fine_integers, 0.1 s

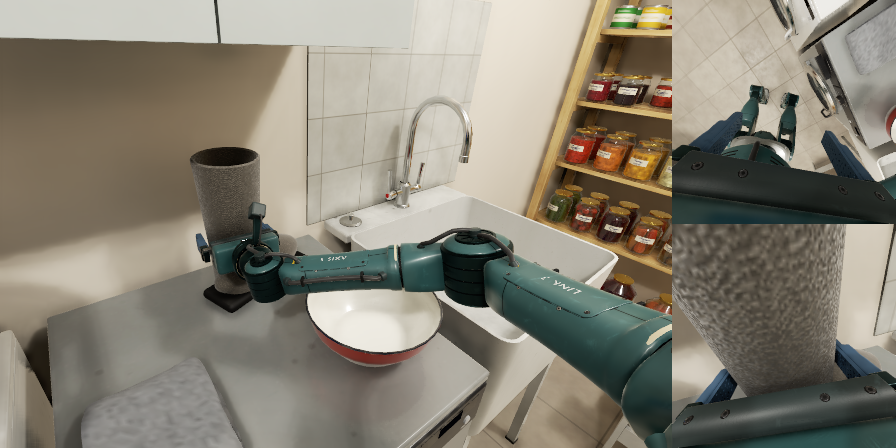R 576 -695 990, 61 -78 -13, -79 -62 1, 110. L 285 -44 1212, 0 0 -100, 0 -100 0, 110. Camera 298 -107 1350, 10 -88 -47, -99 -14 4
57635,-69483,98960,18081,-8648,15723,11000,28501,-4384,121185,31413,11,6,11000

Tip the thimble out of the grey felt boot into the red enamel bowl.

57637,-69508,98931,18079,-8651,15720,7000,28502,-4387,121178,31414,10,1,11000
